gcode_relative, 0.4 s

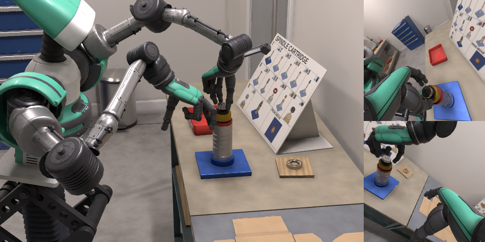R 436 -142 238, 0 0 -100, 98 20 0, 96, tips 15 -12 123, 24 105 124, 6 106 125, -10 40 66, -21 39 59. L 511 88 208, 2 0 -100, 55 -84 1, 42, tips 15 -18 124, 24 -75 125, 6 -75 126, -10 -41 64, -22 -39 56. Camera 600 -1528 875, -12 91 -41, 99 12 -2

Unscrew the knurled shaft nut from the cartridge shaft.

T1 G91 G1 X0.0 Y0.1 Z0.0
T2 G91 G1 X-0.4 Y-0.2 Z-0.4 A0.2 B0.3 C-31.9 S41.7
T2 M100 (ring) 0.1 0.6 2.4
T2 M100 (little) 0.2 0.0 3.4
